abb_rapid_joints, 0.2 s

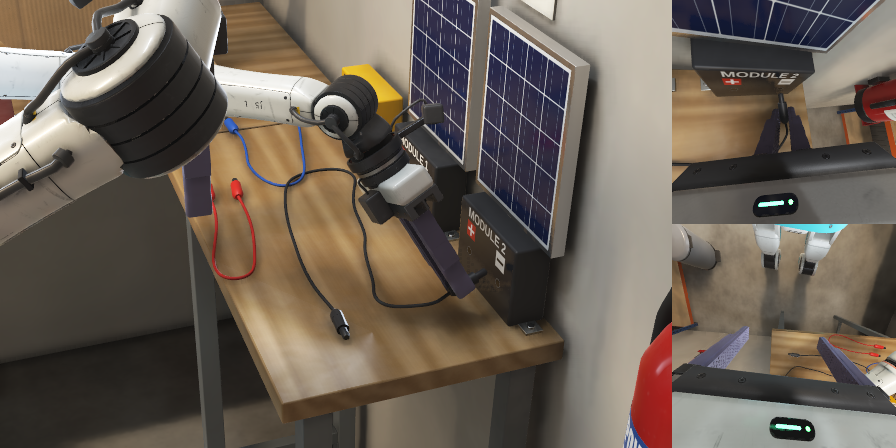R joints 120 12 -88 92 -60 98 -98, 373 3 285, 0 0 -100, 0 100 0, 128. L joints 73 19 -71 62 -113 59 50, 699 60 54, 46 -34 -82, 5 -91 40, 15. Torso joints 363. Camera 260 -918 767, 24 83 -51, 96 -27 1
T_ROB_R: MoveAbsJ [120.5,12.3,-87.5,91.5,-59.7,97.6,-98.0], vmax, fine, tool0;
T_ROB_R: g_MoveTo 128.0;
T_ROB_L: MoveAbsJ [72.7,19.1,-71.3,62.5,-113.1,58.7,49.6], vmax, fine, tool0;
T_ROB_L: g_MoveTo 15.4;
Set_torso [363.1];

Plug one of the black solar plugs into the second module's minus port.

T_ROB_L: g_MoveTo 0.0;
